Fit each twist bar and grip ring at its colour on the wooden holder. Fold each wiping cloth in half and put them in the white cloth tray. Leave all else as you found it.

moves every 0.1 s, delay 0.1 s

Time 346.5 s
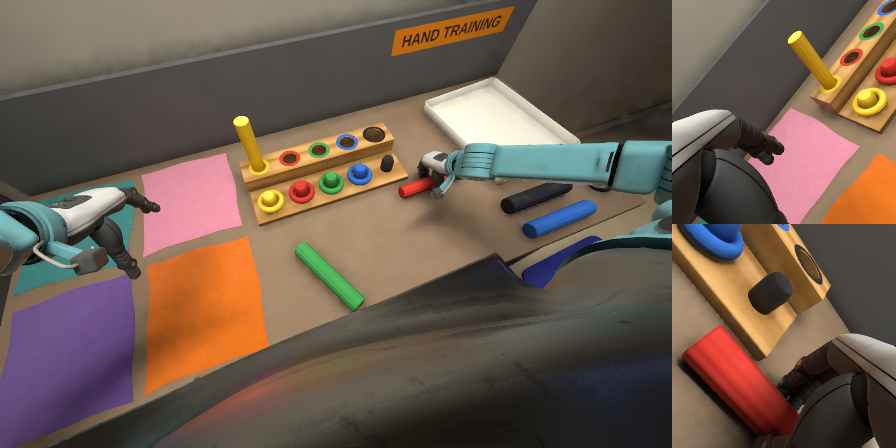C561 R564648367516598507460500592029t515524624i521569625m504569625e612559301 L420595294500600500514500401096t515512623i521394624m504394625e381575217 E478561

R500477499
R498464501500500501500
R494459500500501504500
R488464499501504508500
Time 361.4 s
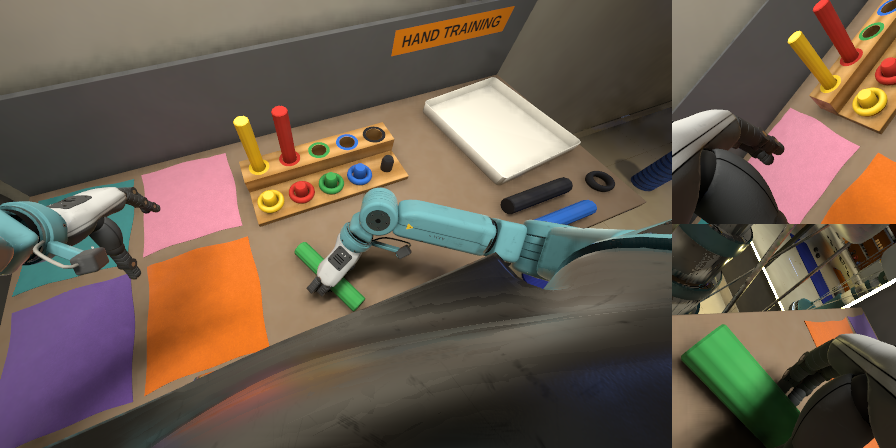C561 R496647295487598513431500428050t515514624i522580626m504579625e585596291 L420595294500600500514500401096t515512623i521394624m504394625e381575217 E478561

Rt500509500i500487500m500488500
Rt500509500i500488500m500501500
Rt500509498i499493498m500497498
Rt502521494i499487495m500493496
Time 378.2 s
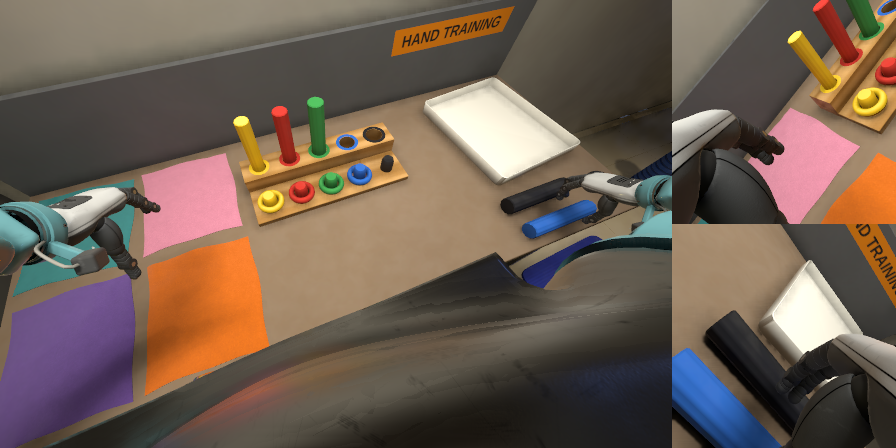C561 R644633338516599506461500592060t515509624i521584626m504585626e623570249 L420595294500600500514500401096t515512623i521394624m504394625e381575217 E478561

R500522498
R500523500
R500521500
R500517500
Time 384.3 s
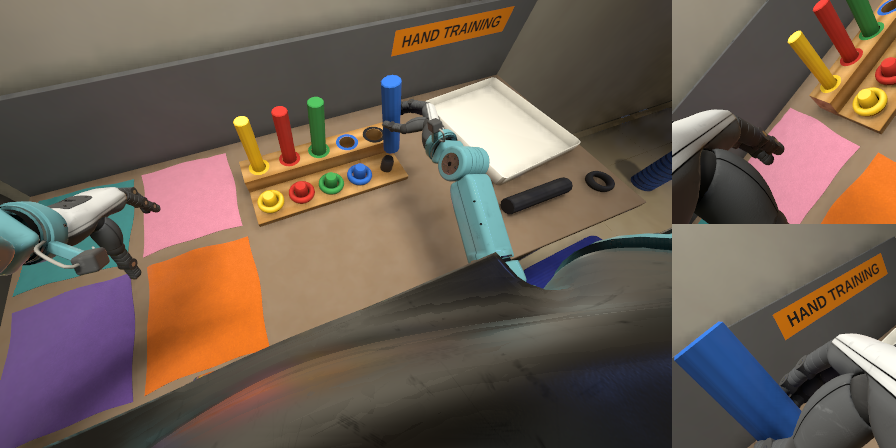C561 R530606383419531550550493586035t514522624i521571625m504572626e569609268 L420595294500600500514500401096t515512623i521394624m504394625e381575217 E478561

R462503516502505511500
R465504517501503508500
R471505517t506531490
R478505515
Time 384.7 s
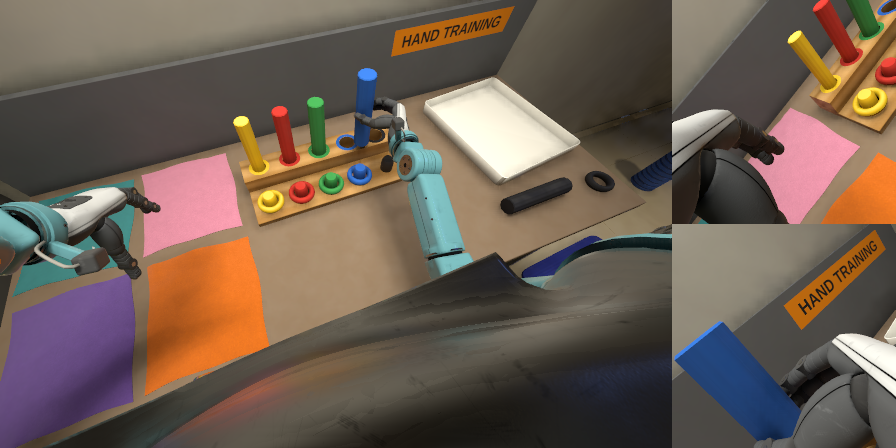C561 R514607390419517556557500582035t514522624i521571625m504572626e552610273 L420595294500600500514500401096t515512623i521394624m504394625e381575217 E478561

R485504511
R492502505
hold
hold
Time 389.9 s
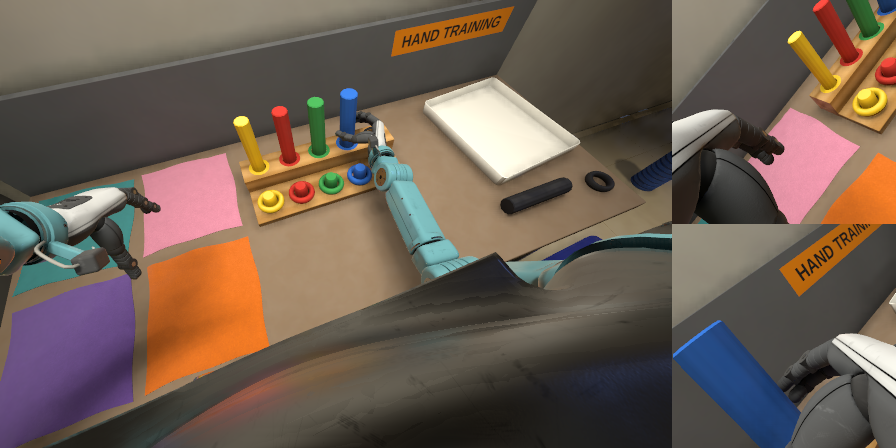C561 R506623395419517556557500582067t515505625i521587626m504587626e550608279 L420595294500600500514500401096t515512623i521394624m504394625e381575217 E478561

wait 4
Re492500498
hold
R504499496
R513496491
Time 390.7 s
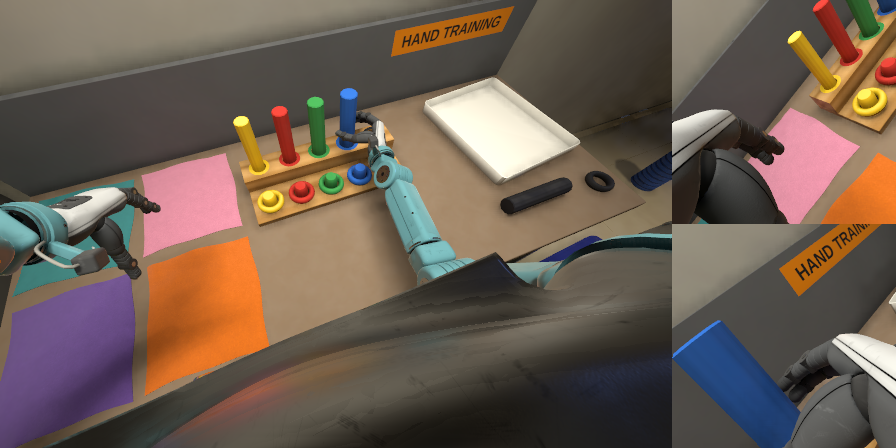C561 R506623395419517556557500582066t515506624i521587626m504587626e548608279 L420595294500600500514500401096t515512623i521394624m504394625e381575217 E478561

R523494484499500499500
R532491478
R538492477500498496500
R541495481499495490500e548500484
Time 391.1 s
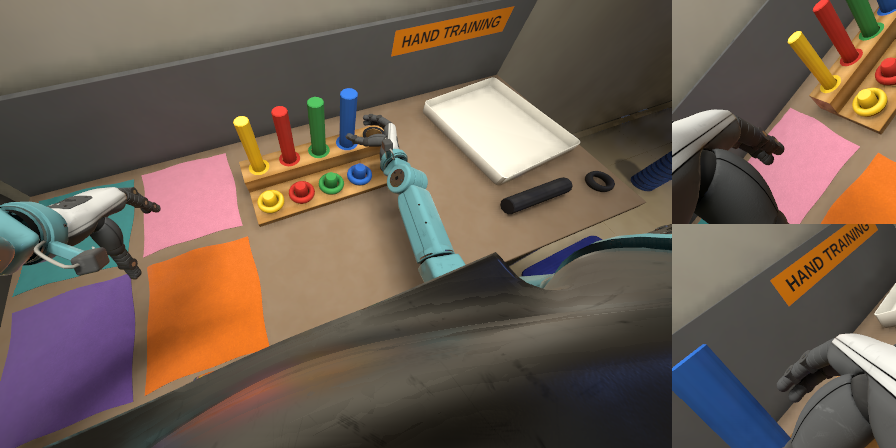C561 R515621389419519556557500582066t515506624i521587626m504587626e553610271 L420595294500600500514500401096t515512623i521394624m504394625e381575217 E478561

R541499486498493486500e555495492
R539500489498493485500e556489496
R538500489498492485500e556484498
R538500489498492485500e556479499
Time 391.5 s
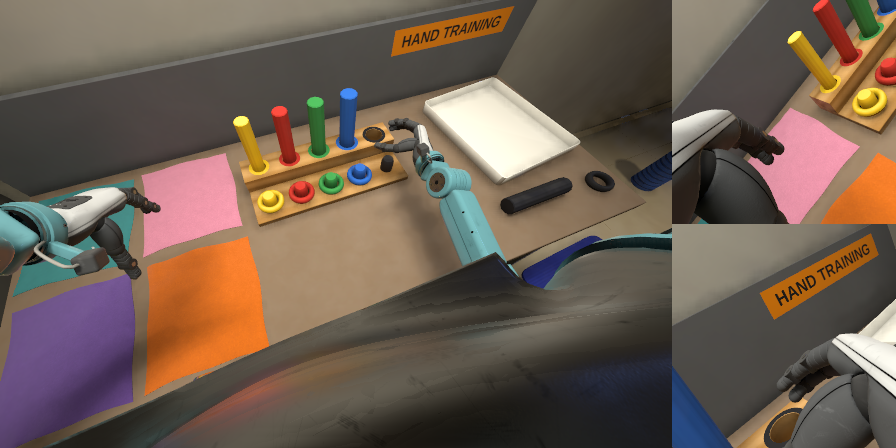C561 R532620382420534549549492587066t515506624i521587626m504587626e574608267 L420595294500600500514500401096t515512623i521394624m504394625e381575217 E478561

R538501489498492484500
R538501490498492484500
R538500490498492484500
R538501489498492484500e544464501
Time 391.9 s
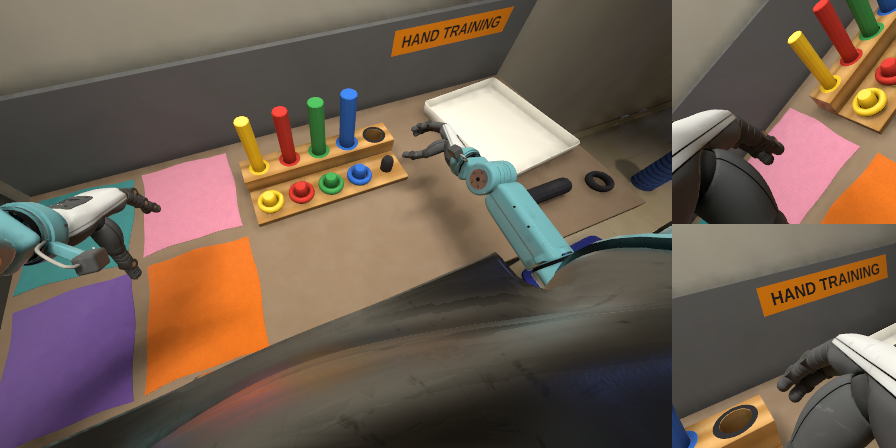C561 R549621377425554539536484592066t515506624i521587626m504587626e597598267 L420595294500600500514500401096t515512623i521394624m504394625e381575217 E478561

R538501489498492484500
R538501489498492484500
R538500490498492484500
R538501489497493484500
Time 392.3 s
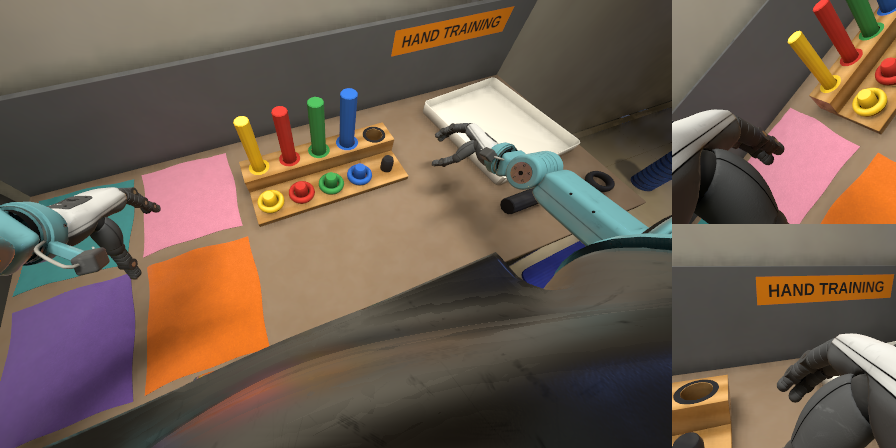C561 R566622372436571529521480596066t515506624i521587626m504587626e615580268 L420595294500600500514500401096t515512623i521394624m504394625e381575217 E478561

R537501489497493484500e523450508
R536502490498492484500e515463503
R536502490498492484500e507483497
R537501489497492484500
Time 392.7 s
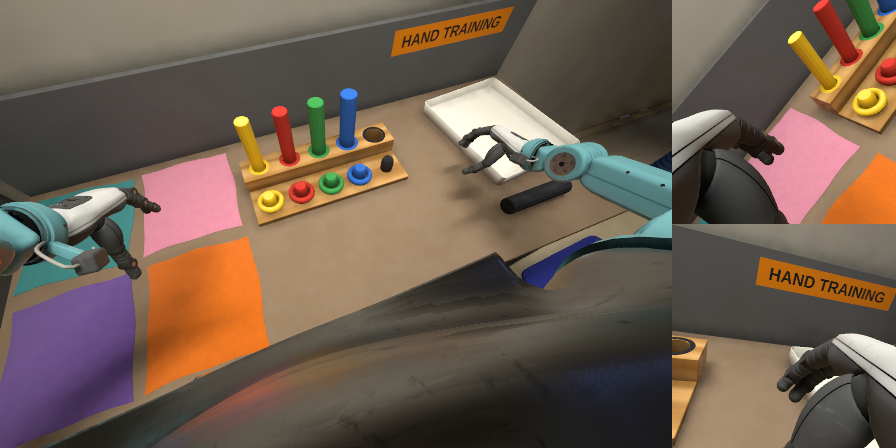C561 R583623368452585520505479598066t515506624i521587626m504587626e625561271 L420595294500600500514500401096t515512623i521394624m504394625e381575217 E478561

R537501488497492484500
R537502489498492484500
R537503489498492484500
R537502489498492483500e500503491
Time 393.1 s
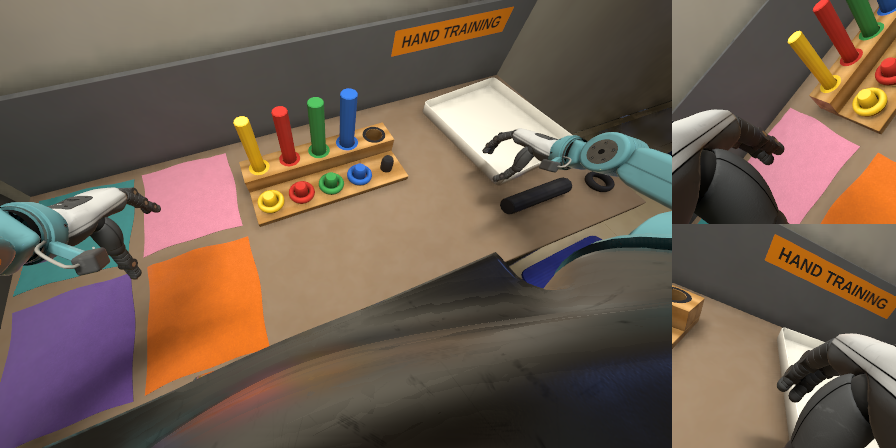C561 R599624363471595513489483598066t515506624i521587626m504587626e627559267 L420595294500600500514500401096t515512623i521394624m504394625e381575217 E478561

R537502489498493483500e500503493
R537503489498493484500e499505493
R537503488497492484500e499504494
R536503488497492484500e500501495
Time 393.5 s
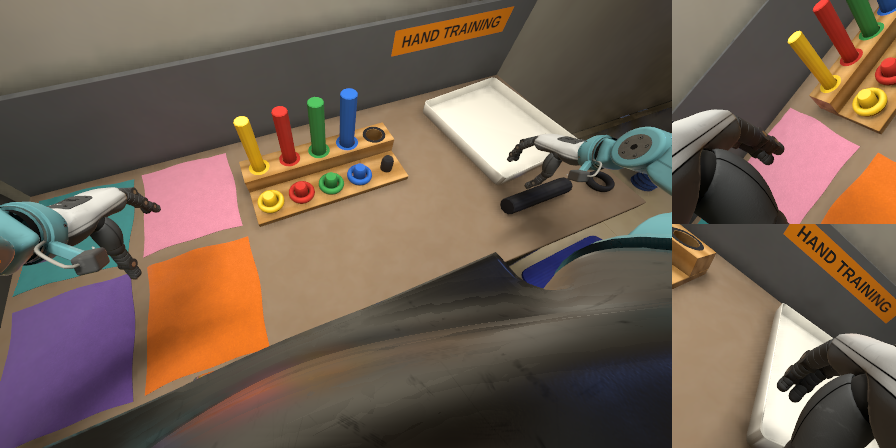C561 R616625359493599509475490596066t515506624i521587626m504587626e627560263 L420595294500600500514500401096t515512623i521394624m504394625e381575217 E478561

R534510490498493486500e500500499
R530522493498495488500e499502504
R521531497499497492500e497507509
R512535500
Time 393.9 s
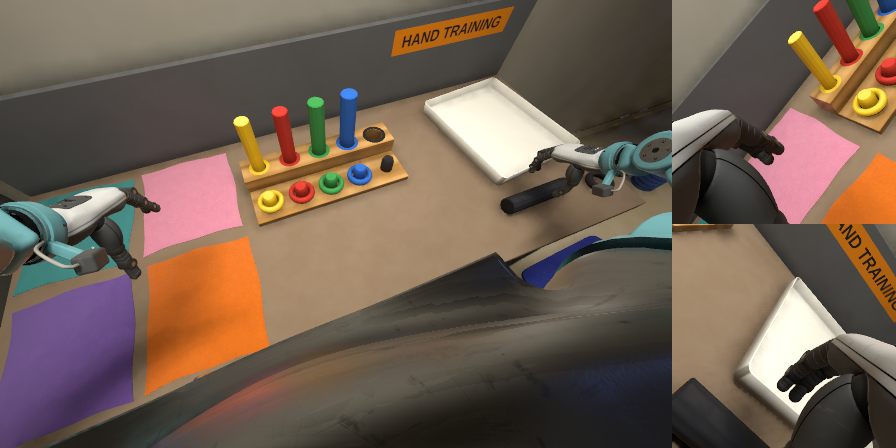C561 R630628355511599506464498593066t515506624i521587626m504587626e627561263 L420595294500600500514500401096t515512623i521394624m504394625e381575217 E478561

R506532502
R504525501
R503517501
R501511500
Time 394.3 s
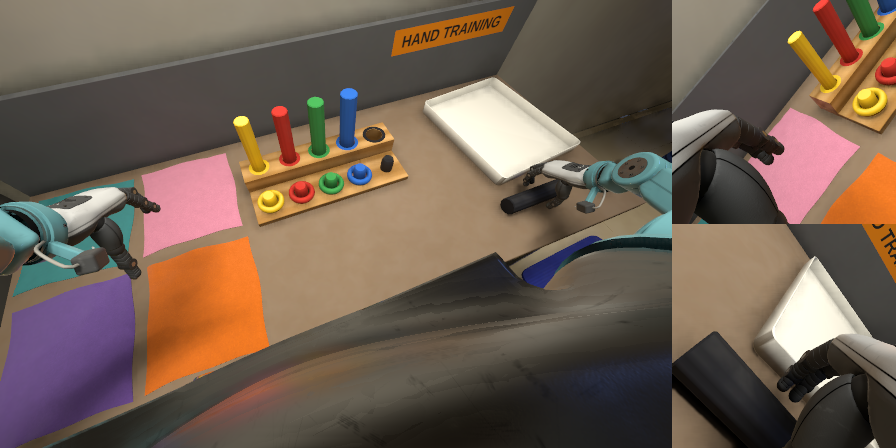C561 R635643355516599506462500593066t515506624i521587626m504587626e624567267 L420595294500600500514500401096t515512623i521394624m504394625e381575217 E478561

R500506500
hold
hold
hold
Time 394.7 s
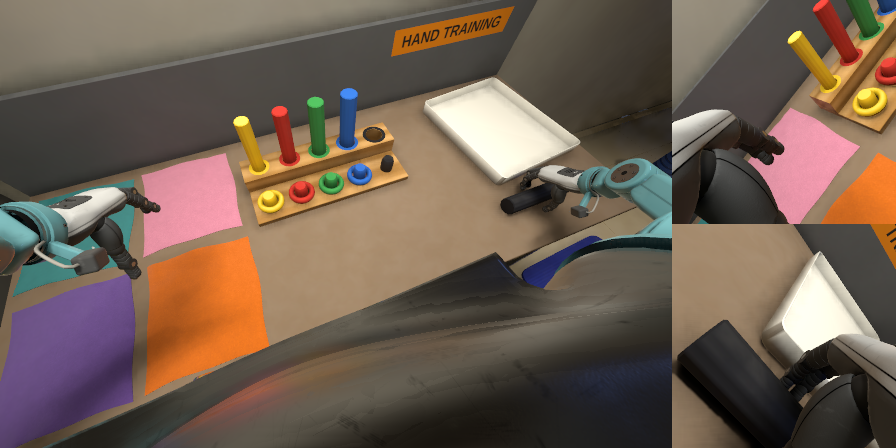C561 R635646355516599506463500593066t515506624i521587626m504587626e622569268 L420595294500600500514500401096t515512623i521394624m504394625e381575217 E478561

R500501502500499500500t500506500i500495500m500494500
R501501503t500511500i500489500m500489500
R501501503t500512500i500489500m500488500
Rt500511500i500488500m500487500
Rt500510500i500487500m500487500
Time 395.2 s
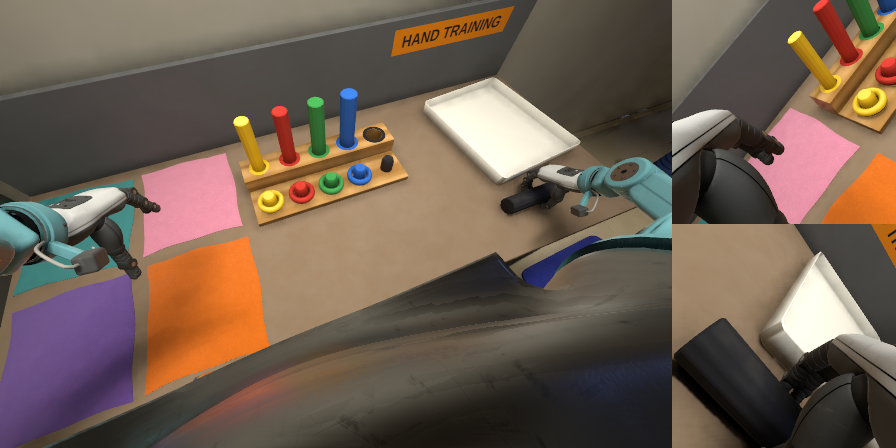C561 R636647356516599506462500592048t516515624i521578626m504578626e622570269 L420595294500600500514500401096t515512623i521394624m504394625e381575217 E478561

Rt500499500i500499500m500499499
Rt500510498i500494498m500497498
Rt501523494i499487496m500494496
R500500499t502531491i499481494m501489496
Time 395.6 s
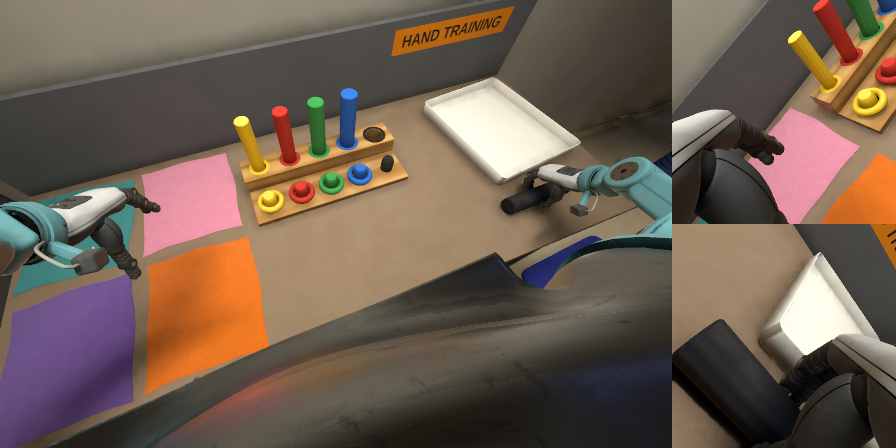C561 R636647356516599506462500592042t516517625i521574626m504574626e622570269 L420595294500600500514500401096t515512623i521394624m504394625e381575217 E478561

hold
Rt503530491i500478494m501486496
hold
hold
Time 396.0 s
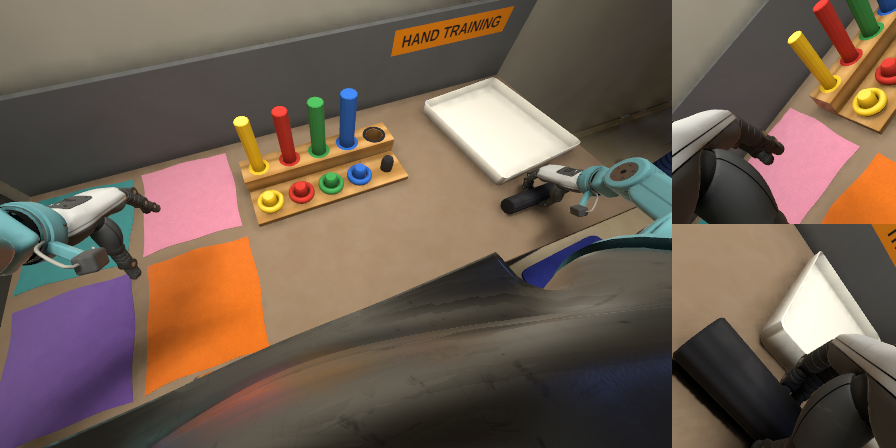C561 R636647356516599506462500592038t516520624i521573625m505574625e622570269 L420595294500600500514500401096t515512623i521394624m504394625e381575217 E478561

hold
R500489500
R500477500
R500463501
R498456500
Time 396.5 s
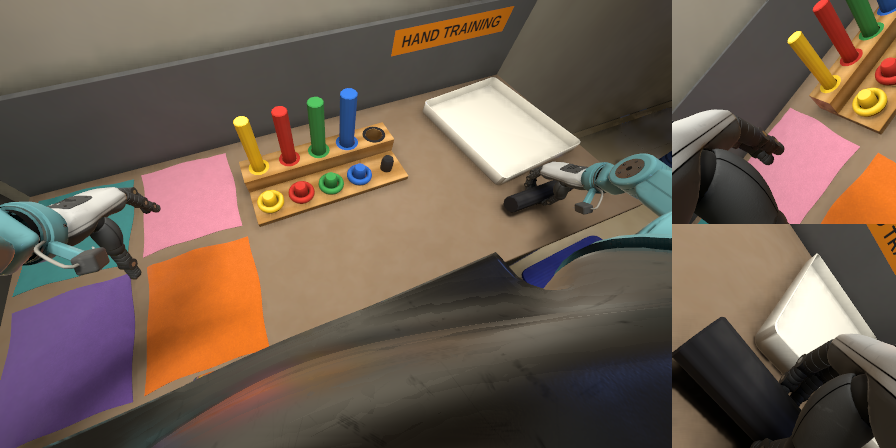C561 R636643356516599506462500592038t516520624i522572625m505573625e623567267 L420595294500600500514500401096t515512623i521394624m504394625e380575217 E478561

R491458504501502504500i498480495m500488497
R484465508501504508500e505486497
R478474510502506511500
R474481511502507512500
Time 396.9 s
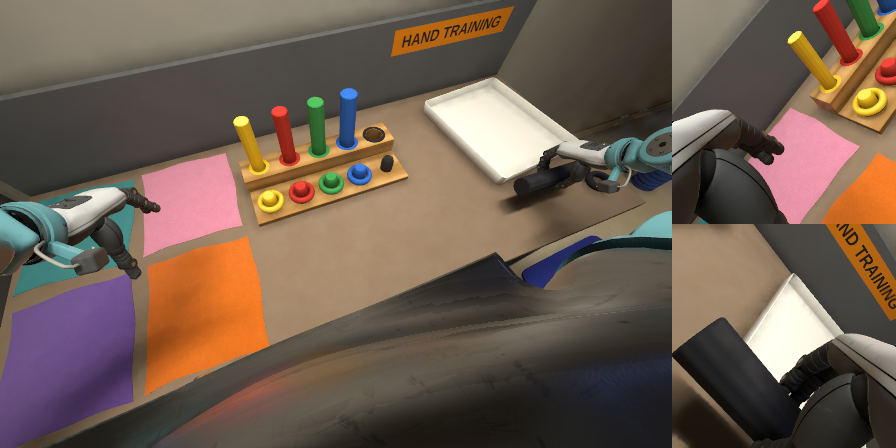C561 R633628357512599507464498593038t516520624i521572625m505573626e627560264 L420595294500600500514500401096t515512623i521394624m504394625e381575217 E478561

R473485511502507513500
R472484512503507514500
R472485512503507514500
R472485512502507514500
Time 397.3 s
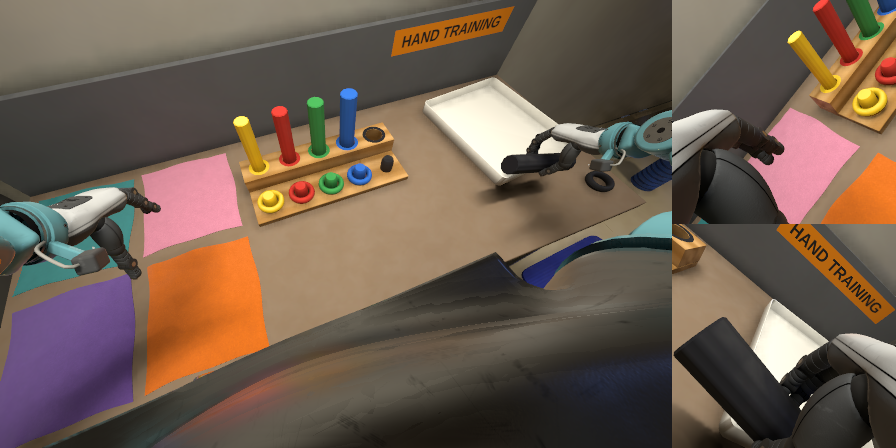C561 R620619362493599510476489596038t516520624i521572625m505573626e627560265 L420595294500600500514500401096t515512623i521394624m504394625e381575217 E478561

R472485512502507514500
R472485512503507514500
R472486511503507514500e500500503
R472487511502507514500
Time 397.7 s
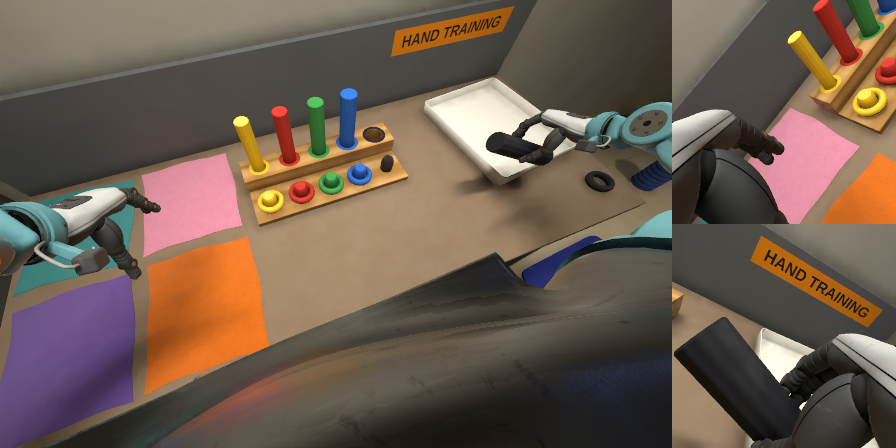C561 R607613367474595514489482598038t516520624i521572625m504573626e626561266 L420595294500600500514500401096t515512623i521394624m504394625e381575217 E478561

R472488511502507514500
R472488512503507514500
R472491511503507514500
R471493511503507514500
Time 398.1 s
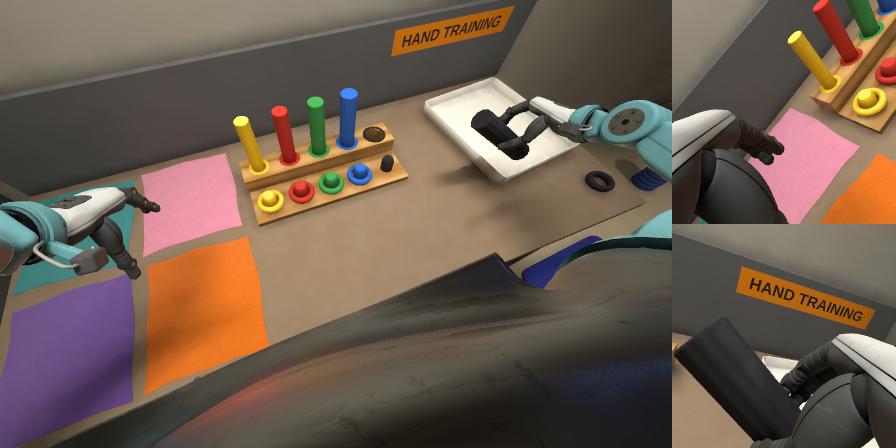C561 R594608372456588521504479598038t516520624i521572625m504573626e626561268 L420595294500600500514500401096t515512623i521394624m504394625e381575217 E478561

R472495511502507514500
R472497511502507514500
R472499511503507514500
R472500511503507514500
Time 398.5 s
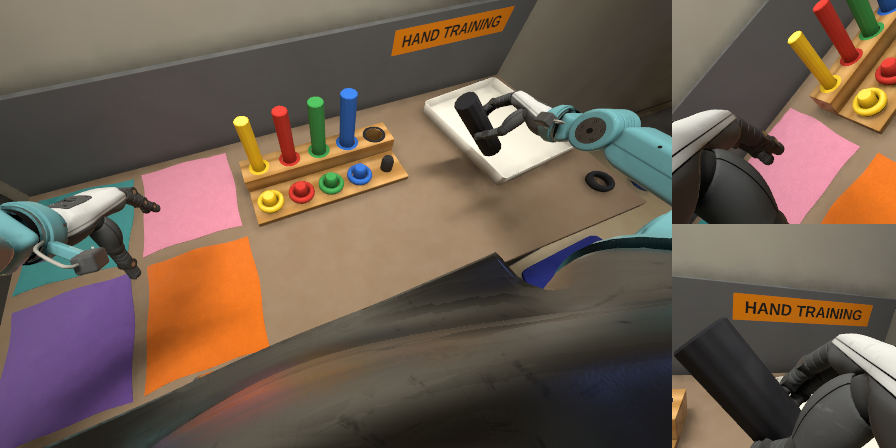C561 R581606377442576528518478596038t516520624i521572625m504573626e625563271 L420595294500600500514500401096t515512623i521394624m504394625e381575217 E478561

R473500511502508514500
R472501511502508514500
R471501511502507514500
R471501511503507514500
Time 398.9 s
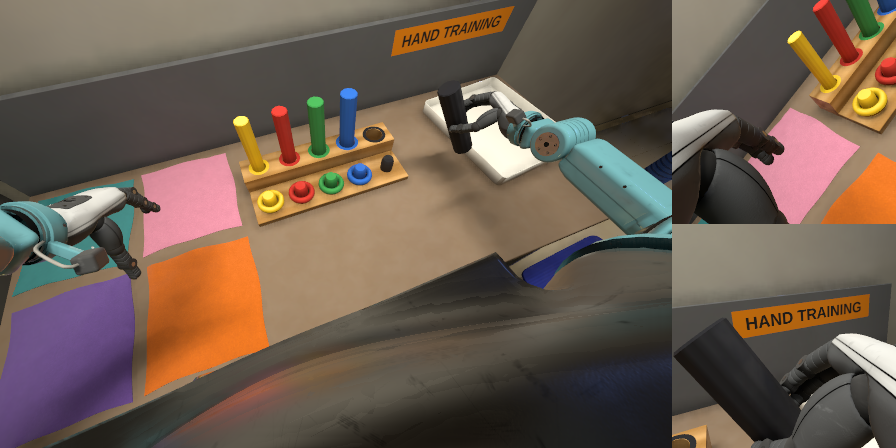C561 R569606382431562538533481592038t516520624i521572625m504573626e616579272 L420595294500600500514500401096t515512623i521394624m504394625e381575217 E478561

R471501511503507514500
R471502510503507514500
R471502511502507514500
R471502511502507514500
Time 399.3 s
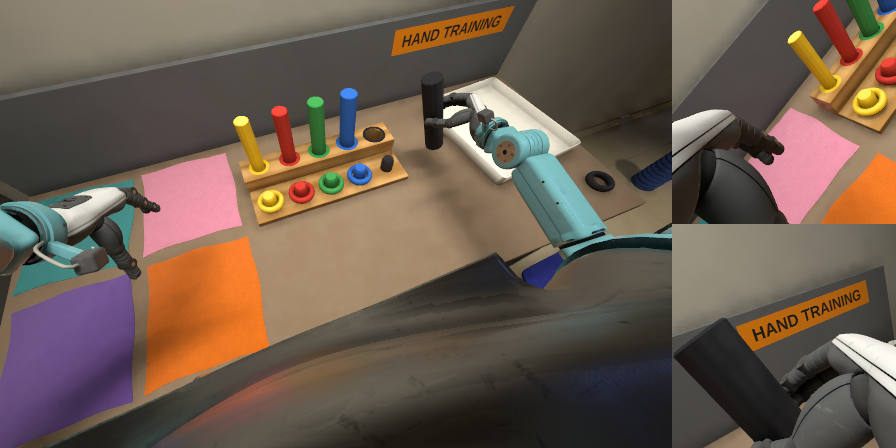C561 R558606386425547546544485588038t515520624i521572625m504573626e599595273 L420595294500600500514500401096t515512623i521394624m504394625e381575217 E478561

R471501511502507513500
R471501511502507513500
R470502513503507513500
R468504515502507512500
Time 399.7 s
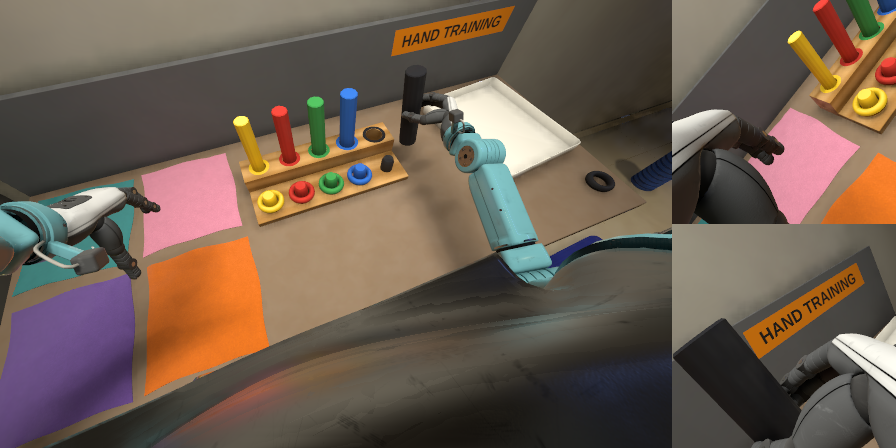C561 R543606392422529556557494582038t515520624i521572625m504573626e578606274 L420595294500600500514500401096t515512623i521394624m504394625e381575217 E478561

R468506518501504508500
R471506519
R479505516500501501500
R486504511
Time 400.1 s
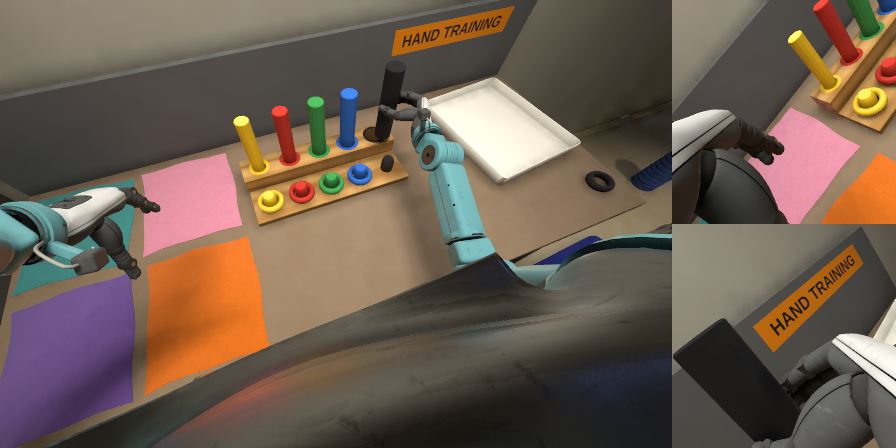C561 R530608399423518561562500579038t515520624i521572625m504573626e561608280 L420595294500600500514500401096t515512623i521394624m504394625e381575217 E478561

R493501506
hold
hold
hold
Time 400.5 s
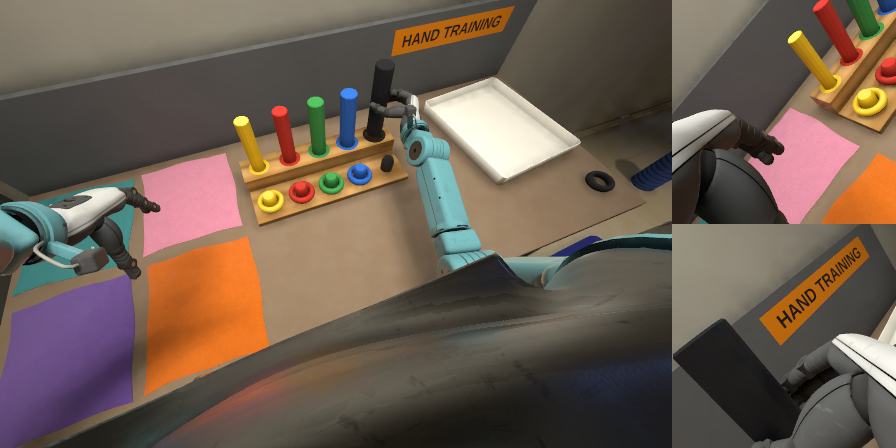C561 R526609403423518562563500578038t515520624i521572625m504573626e556607283 L420595294500600500514500401096t515512623i521394624m504394625e381575217 E478561

R500500500
R500502500
R501503501500500499500
R501504501
R500504500
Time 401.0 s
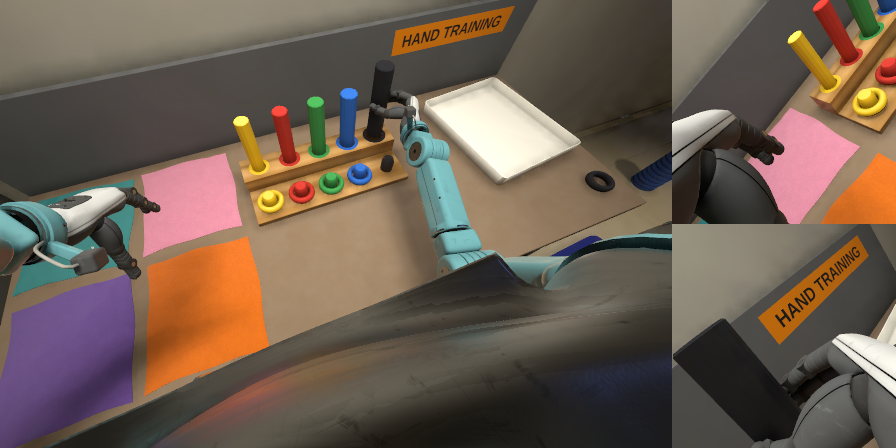C561 R526610403423518562563500578038t515520624i521572625m504573626e557607283 L420595294500600500514500401096t515512623i521394624m504394625e381575217 E478561

R500504500
R500505500
R500505500
R500504499
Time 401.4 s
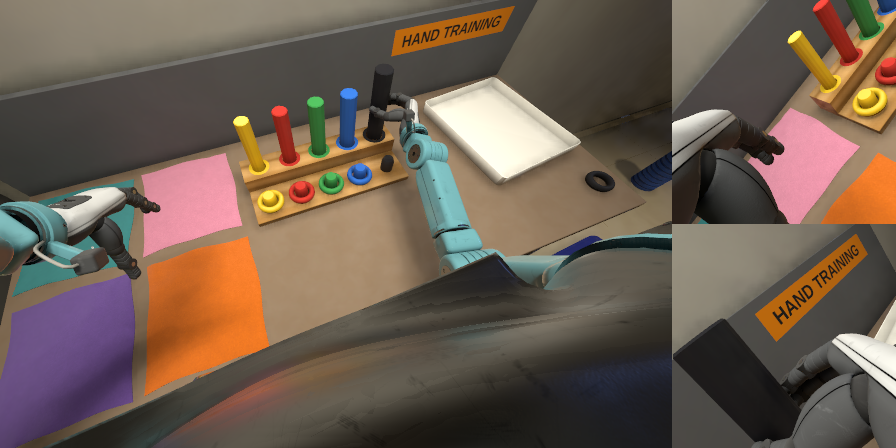C561 R526613403423519562563500578038t515520624i521572625m504573626e557607283 L420595294500600500514500401096t515512623i521394624m504394625e381575217 E478561

R500504499
R500505500499500500500
R501505500t505531490m499488496
R500504500
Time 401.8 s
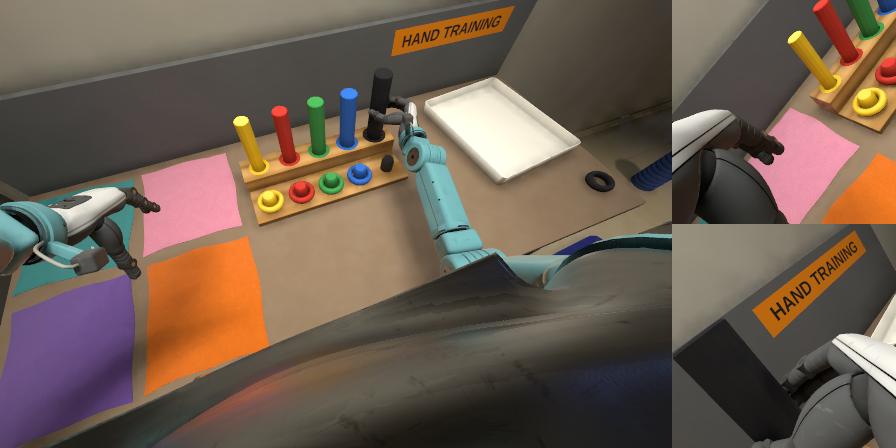C561 R526615403423519561563500578038t515520624i521572625m504573626e558607283 L420595294500600500514500401096t515512623i521394624m504394625e381575217 E478561

R500505500
R500505500
R500504499
R500504499
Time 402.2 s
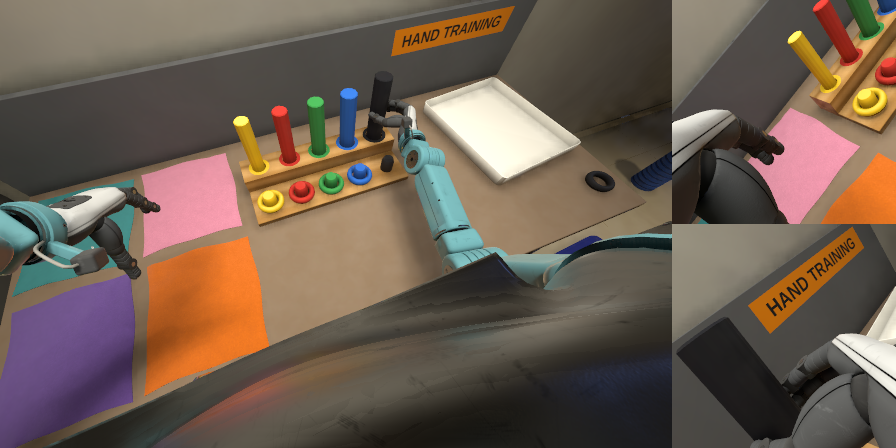C561 R526617403423519561563500578037t516520624i520573625m503572626e559607283 L420595294500600500514500401096t515512623i521394624m504394625e381575217 E478561

R500505500
R500505500t503531490m501489496
R500505500
R500505500
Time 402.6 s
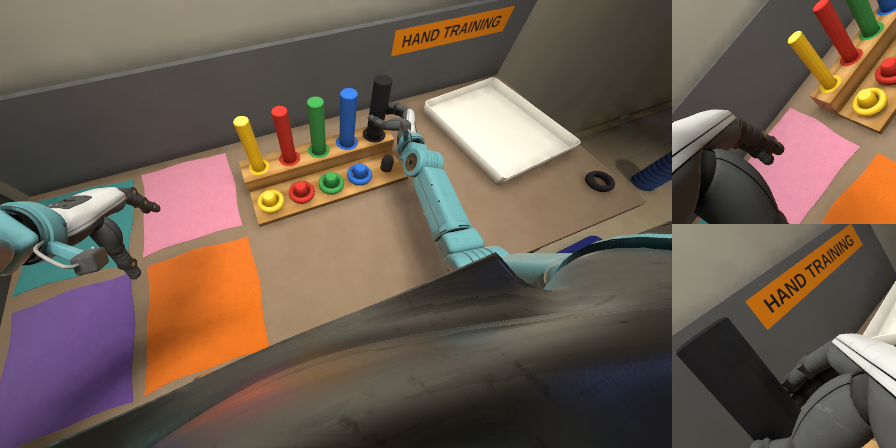C561 R526620403423519561563500578037t516520624i520573625m503572626e560606284 L420595294500600500514500401096t515512623i521394624m504394625e381575217 E478561

R500504500
R500504500t502530491
R500504499
R500505499
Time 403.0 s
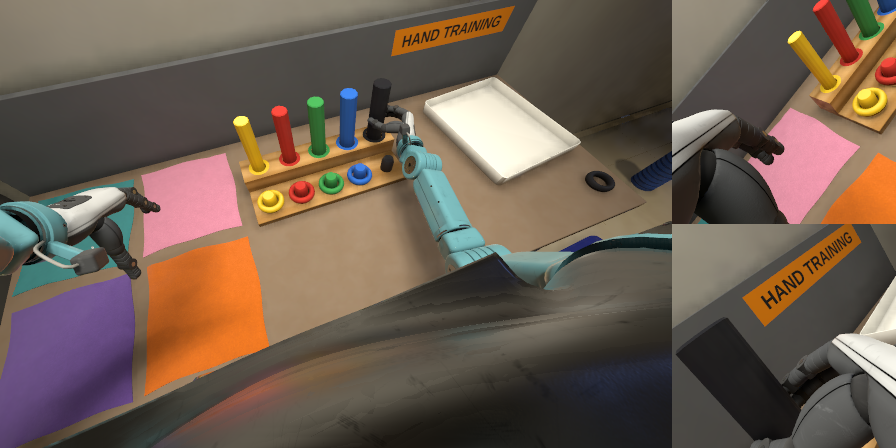C561 R526622403423519561563500578038t516520624i520573625m503573625e560606284 L420595294500600500514500401096t515512623i521394624m504394625e381575217 E478561

R500505500
R500506500
R500499500
hold
